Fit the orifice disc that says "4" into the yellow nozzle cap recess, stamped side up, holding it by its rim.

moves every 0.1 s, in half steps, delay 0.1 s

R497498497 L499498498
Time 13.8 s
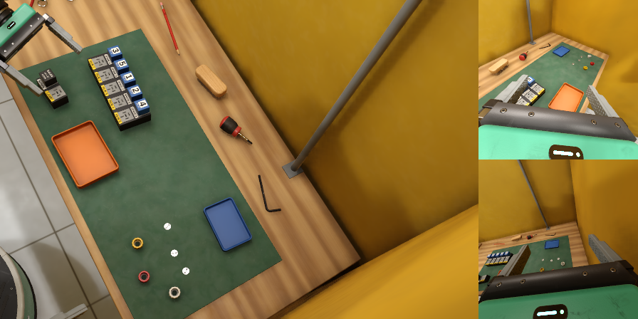C564 R485674258578533554554509417110e365707227 L447712389580541456449505414110e313686389

L507500486501502502500
L521506469507504505494
L537512451512508508500
L550518435516512513492
L556520427521516516500
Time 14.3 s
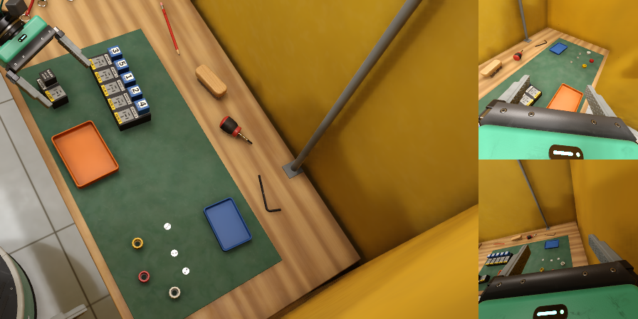C564 R485674258578533554554509416110e365707227 L453714381576547455445508417096e318687392

L556520424524518519492
L556520424525518521500
L555520428525518521492
L550520432525518521500
L548520436525518521492
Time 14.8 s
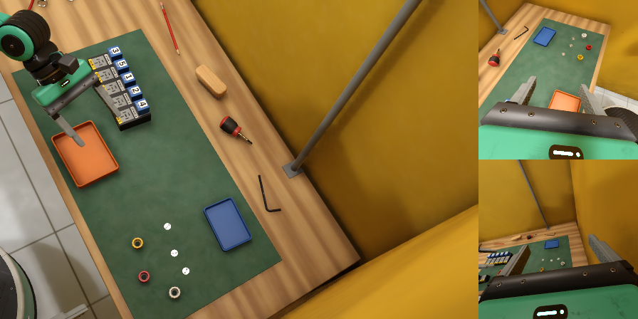C564 R485674258578533554554509416110e365707227 L470721362558570457431514429080e343693398

L548520436524518519500
L548522436524518519492
L547522435525518521500
L547520435525520521492
L547522435524520519500
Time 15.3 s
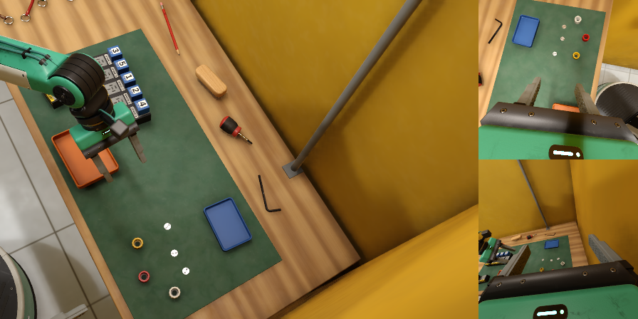C564 R485674258578533554554509416110e364707227 L484728345536588468417513445056e375697395

L548524436524518519491
L548528433525518518500
L551530431525518518492
L553532429524518519500
L553534429523518518497
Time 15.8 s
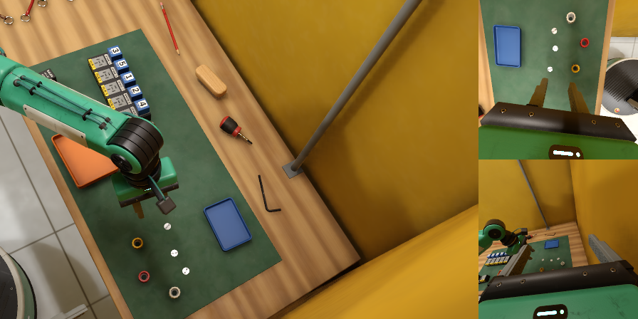C564 R485674258578533554554509416110e364707227 L498736327514598485407507463039e405694379

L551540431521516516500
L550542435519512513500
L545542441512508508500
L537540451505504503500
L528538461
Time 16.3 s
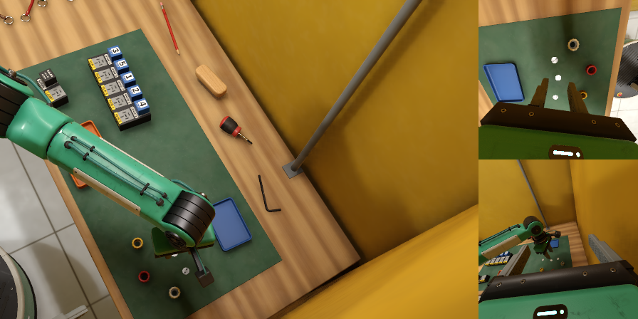C564 R485674258578533554554509416110e364707227 L512748310499600500403499475036e428684354

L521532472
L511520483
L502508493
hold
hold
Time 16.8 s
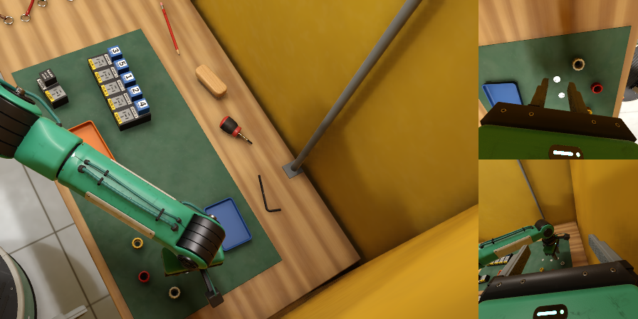C564 R485674258578533554554509416110e364707227 L516755305499600500403499475036e434679343

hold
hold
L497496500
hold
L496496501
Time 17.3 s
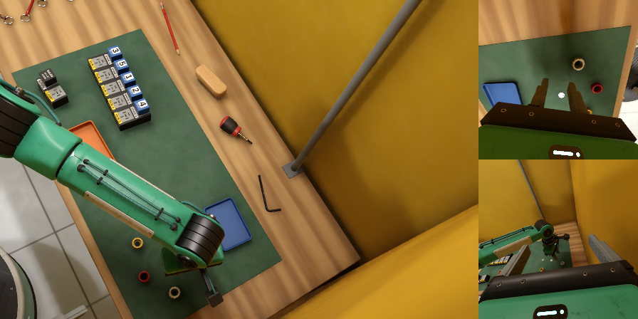C564 R485674258578533554554509416110e364707227 L516755305500600500403500475036e434679343

hold
hold
L500496503500500500496
L506494516
L513490534500500500493
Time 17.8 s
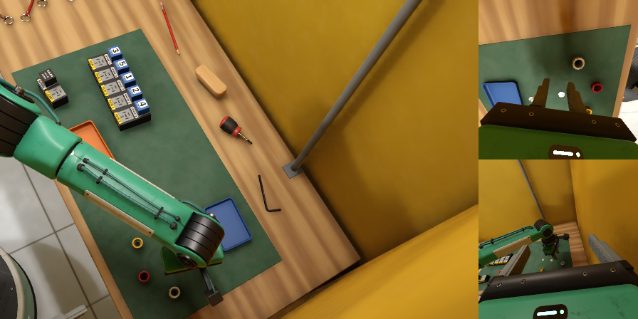C564 R485674258578533554554509417110e364707227 L516754305500600500403500475032e434679343

L521488550500502500500
L525488560500502500494
L523492559500502500500
L520496551
R497498500 L516496541
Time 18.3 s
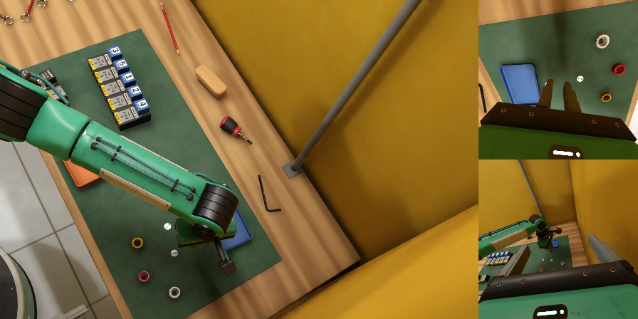C564 R485674258578533554554509416110e364707227 L523752319499600500403499476020e436677348

L511496532
L504496517
hold
L497498500
hold
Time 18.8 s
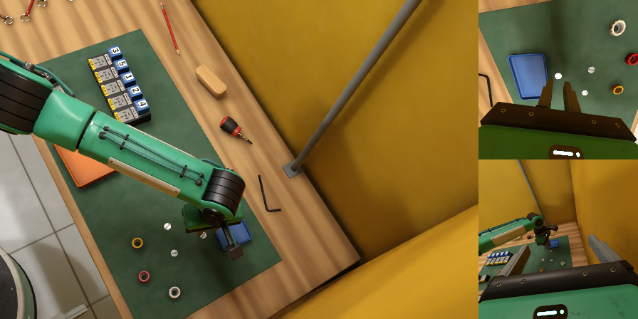C564 R485674258578533554554509416110e364707227 L525752325499600500403499476020e438674351

R497500500
R497508500e504508499 L499506498e507502502
R497520500e504522499 L497518500e507514502
R499526498e504528499 L498524501e504524499
R499518498e504520499 L497518500e503518495
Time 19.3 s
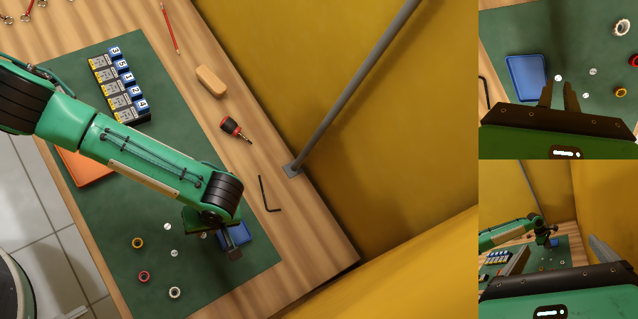C564 R485677258578533554554509416110e364709227 L525755325499600500403499476020e439676351

hold
hold
L497496500
hold
hold
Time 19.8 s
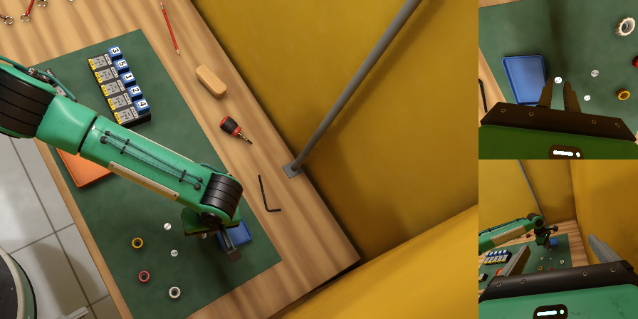C564 R485679258578533554554509416110e364712227 L525757325499600500403499476020e439679351

L497508500
L497516500500500497500
R497498500 L496518501
L496516501
L497512500
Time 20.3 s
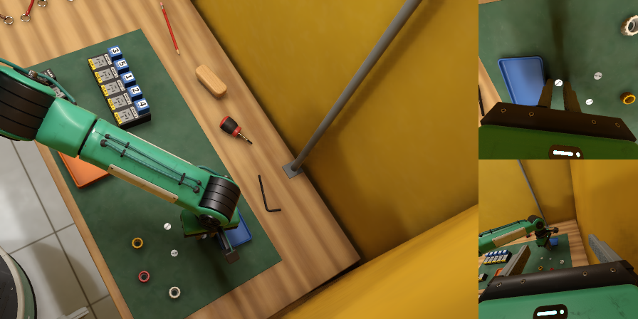C564 R485679258578533554554509416110e364712227 L525761325500600500403500476020e439679350

L499506498
L497502500
L496502501
hold
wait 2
L496496501
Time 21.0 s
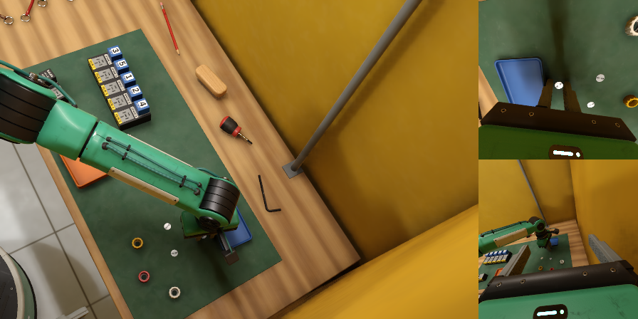C564 R485679258578533554554509416110e364712227 L525763325500600500403500476020e439678349

L494492500
L494494500
L496500501
L497502500
L499500498
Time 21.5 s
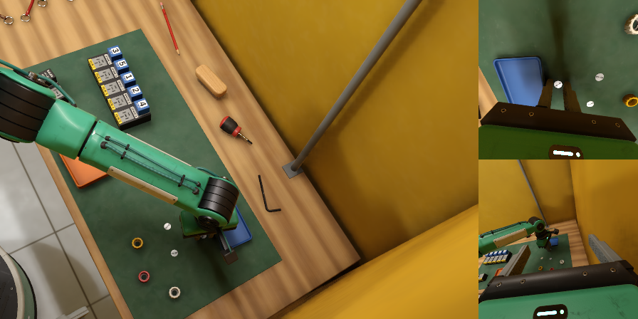C564 R485679258578533554554509417110e364712227 L525762326500600500403500476020e439679349

hold
hold
L499500498500500500493
hold
hold
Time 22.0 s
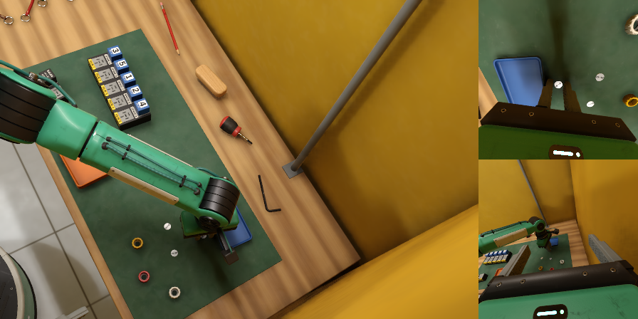C564 R485679258578533554554509416110e364712227 L525763325500600500403500476014e439678349

L494500500500500500497
hold
L496500501
hold
hold
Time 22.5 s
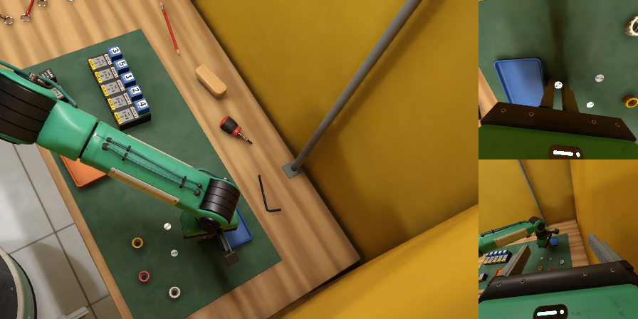C564 R485679258578533554554509416110e364712227 L525763325500600500403500476014e439678348

L496500501500500500505
hold
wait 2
L496496501
L496492501
hold
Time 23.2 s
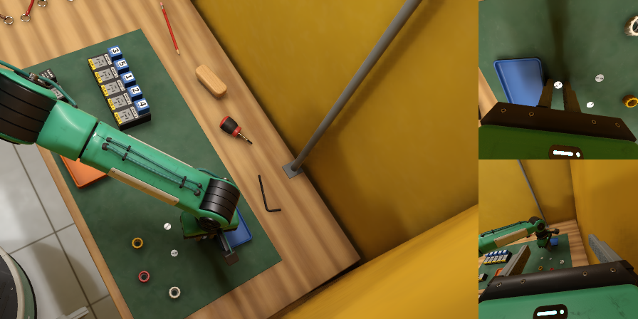C564 R485679258578533554554509417110e364712227 L525763325500600500403500476019e439678349

L497500500
L497504500
hold
L497500500
hold
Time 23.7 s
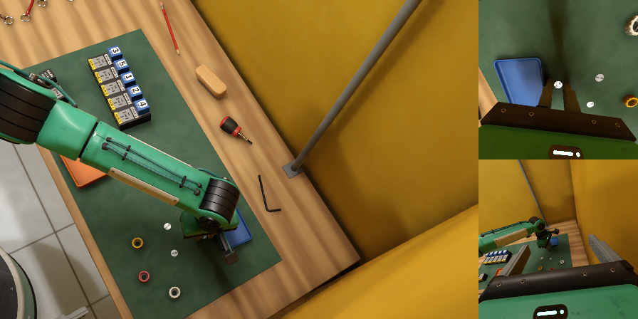C564 R485679258578533554554509416110e364712227 L525763325500600500403500476019e439678348

hold
L497500500500500500493
hold
hold
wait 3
L493488501
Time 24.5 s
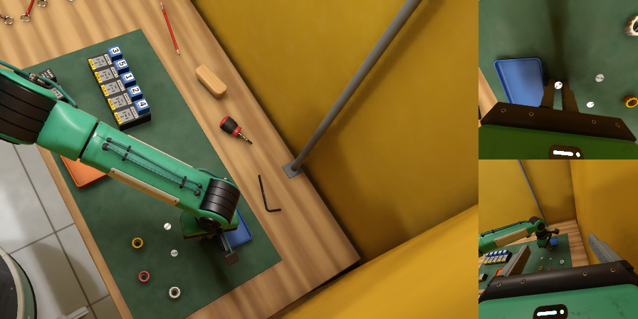C564 R485679258578533554554509416110e364712227 L525763325500600500403500476014e440678348

L486474499
L472464495
L454462492
L437470490
L426478486
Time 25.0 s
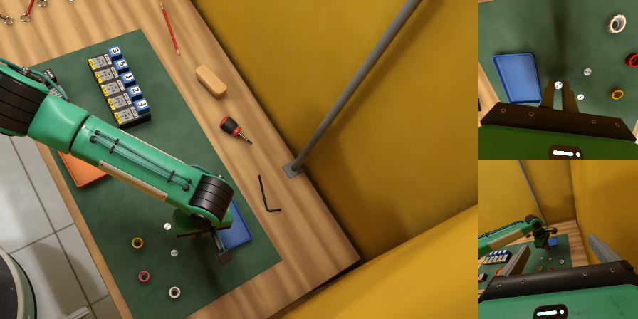C564 R485679258578533554554509417110e364712227 L520756324500600500403500476014e433685356

L422488485e450536537
L423496486
L427502488
L436506489498500501500
L444510489
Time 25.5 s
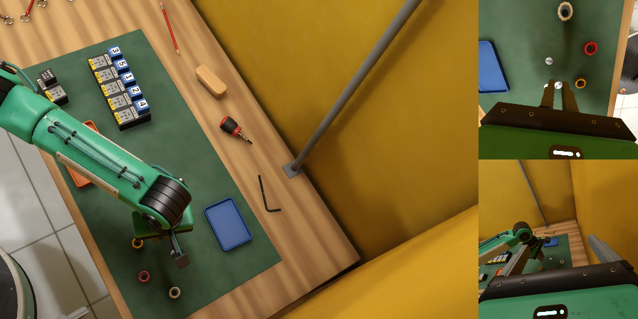C564 R485679258578533554554509417110e364712227 L502754321500600500403501476014e419695365

L455514490
L468516493
L481516495
L490514498
L496508498
